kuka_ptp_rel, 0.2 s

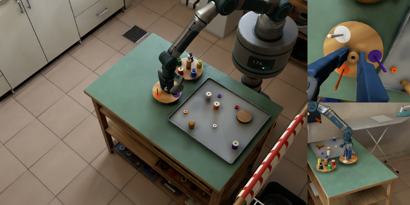R joints 47 57 78 0 45 -18, 480 -476 870, -1 1 -100, 47 88 1, 28. Torso joints 247. Base. Camera 1568 -211 2331, -55 -18 -81, -26 96 -4

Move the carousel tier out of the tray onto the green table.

PTP_REL {A1 0.15, A2 1.16, A3 -0.66, A4 0.00, A5 -0.51, A6 -0.14}
GRIP(18.5)
